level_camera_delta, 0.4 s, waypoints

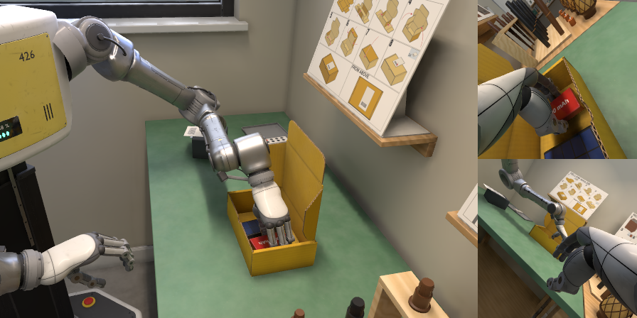R -235 595 562, 44 85 30, 69 -53 49, 45, tips 14 20 134, 25 81 136, 6 81 135, -12 81 131. L 97 666 729, 12 99 1, -38 4 93, 45, tips 13 -17 134, 25 -78 135, 6 -79 135, -11 -79 131. Base. Camera 1495, 2 51 86, 100 -3 0

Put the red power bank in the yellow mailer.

R501500500499499501501t500500500i500500500m500500500r500500500 L500508502500499500485t501475495i499513497m501506498r500504499 B500500499
